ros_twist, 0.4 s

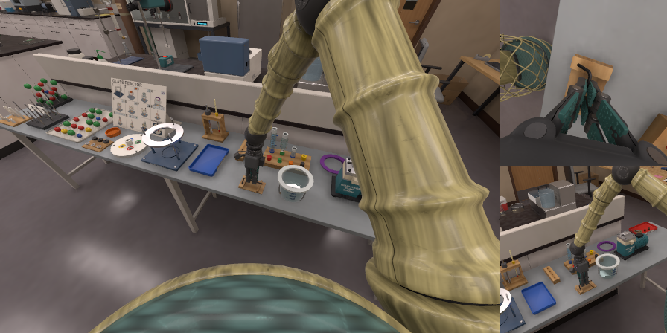R 678 -7 42, -16 6 -98, 93 -32 -18, 5. Base. Head 0 46. Camera 131 0 691, 70 0 -72, 0 -100 0

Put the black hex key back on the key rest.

twist: {linear: {x: 0.014, y: -0.005, z: -0.035}, angular: {x: -0.12, y: -0.33, z: 0.01}}
gripper: {position: 0.000}
cmd_vel: {linear: {x: 0.000, y: 0.000}, angular: {z: 0.000}}
head: {pan: 0.00, tilt: 0.00}
